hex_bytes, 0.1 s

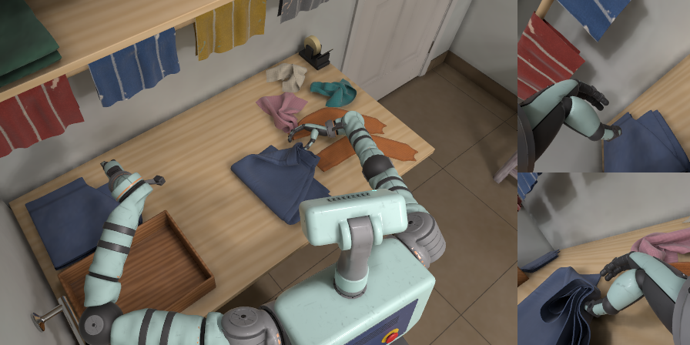R 155 1212 945, -66 36 -66, -71 0 70, 50, tips 13 8 104, 17 71 105, 4 71 105. L -366 980 640, -23 94 26, 62 34 -71, 40, tips 12 -13 105, 18 -65 105, 3 -66 105. Base. Camera 2052, 1 83 56, 100 -2 0

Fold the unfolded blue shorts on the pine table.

7FA7F77CE7FC76E7F76188008008008008008008008008008008008008008008007F6800800800800800800800800800800800800
